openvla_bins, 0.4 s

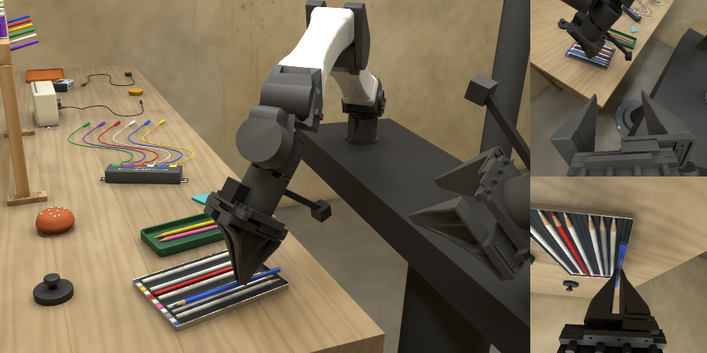R -29 135 842, -46 89 1, 58 31 -75, 7. L 197 26 727, -57 33 75, 55 -52 65, 75. Camera 489, 2 -92 -38

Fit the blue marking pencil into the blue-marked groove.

129 133 134 131 129 127 17 128 128 128 128 128 128 255
